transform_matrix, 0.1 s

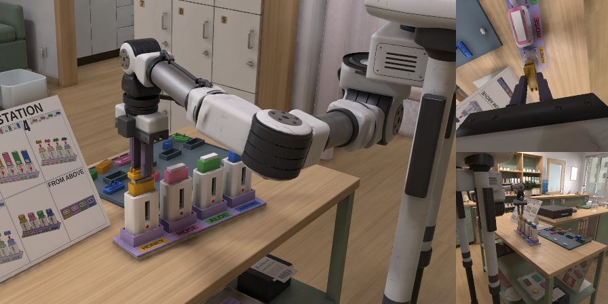R 633 206 172, 1 1 -100, -93 37 0, 21. Base. Camera 18 1185 702, 37 -84 -39, -91 -42 5
matrix: -0.368 -0.930 0.005 0.633 -0.930 0.368 0.006 0.206 -0.007 -0.003 -1.000 0.172; gripper: 0.021
base: 0.000 0.000 0.000

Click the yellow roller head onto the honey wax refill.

matrix: -0.369 -0.929 0.006 0.633 -0.929 0.369 0.007 0.205 -0.008 -0.003 -1.000 0.166; gripper: 0.000
